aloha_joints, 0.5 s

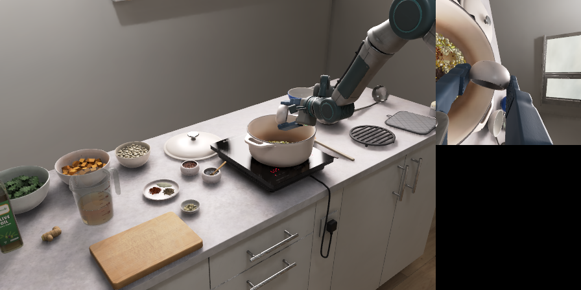R joints 6 54 96 0 -43 113, 838 -88 240, 95 -10 -29, 23 -42 88, 67. Torso joints 385. Camera -131 874 808, 73 -50 -47, -58 -81 -3
[0.108, 0.934, 1.683, -0.002, -0.753, 1.977, 0.75, 0.385]

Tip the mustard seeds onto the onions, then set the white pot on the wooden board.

[0.052, 0.840, 1.674, -0.004, -0.425, 1.226, 0.64, 0.385]
